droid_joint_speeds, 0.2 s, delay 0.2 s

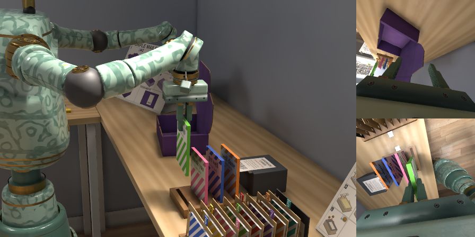R joints 86 69 -69 98 135 -127 -15, 454 -406 229, -1 3 -100, -100 0 1, 9. L joints 77 44 -61 69 130 -86 -29, 615 238 216, 23 -64 -73, 94 33 1, 70. Torso joints 363. Base. Camera 161 -1582 647, 22 92 -31, 97 -23 1

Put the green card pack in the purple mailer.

[0.09, -0.46, -0.18, -0.10, -0.01, 0.43, 1.10, 0.93, 0.00, 0.00, 0.00, 0.00, 0.00, 0.00, 0.00, 0.37, 0.000, 0.000, 0.000, 0.00]
